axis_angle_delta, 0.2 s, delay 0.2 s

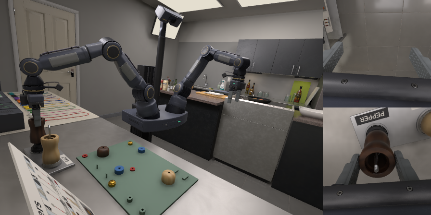R 35 -744 1012, 0 0 -100, 100 -5 0, 55. L 483 167 1139, 0 0 -100, 0 100 0, 110. Base. Camera 837 -842 1291, -67 70 -25, 70 70 11

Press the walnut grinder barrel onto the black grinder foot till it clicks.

right position: 0.0 0.0 -1.7; gripper: 4.6
left position: 0.0 0.0 0.0; rotation: -0.75 -0.65 -0.11 0.1
base: 0.0 0.0 0.0
